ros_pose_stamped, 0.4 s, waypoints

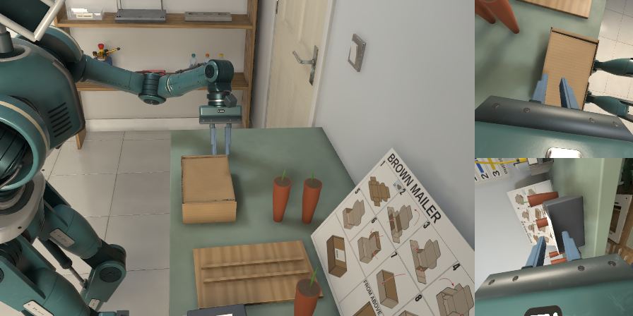R 357 -487 929, 98 6 -18, -18 -2 -98, 33. L 499 26 986, 0 -43 -90, -100 1 0, 24. Base. Camera 381 -936 1609, 14 82 -55, 99 -14 5
right_pose: {position: {x: 0.3570, y: -0.4866, z: 0.9286}, orientation: {x: -0.561, y: 0.523, z: -0.440, w: 0.467}}
right_gripper: {position: 0.0332}
left_pose: {position: {x: 0.4993, y: 0.0260, z: 0.9861}, orientation: {x: 0.685, y: -0.694, z: 0.156, w: 0.156}}
left_gripper: {position: 0.0243}
base: {forward: 0.0000, left: 0.0000, turn_left: 0.000}

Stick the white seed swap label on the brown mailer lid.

right_pose: {position: {x: 0.3626, y: -0.4863, z: 0.9286}, orientation: {x: -0.565, y: 0.526, z: -0.436, w: 0.463}}
left_pose: {position: {x: 0.4997, y: 0.0257, z: 0.9860}, orientation: {x: 0.684, y: -0.695, z: 0.158, w: 0.155}}
base: {forward: 0.0001, left: -0.0002, turn_left: 0.000}
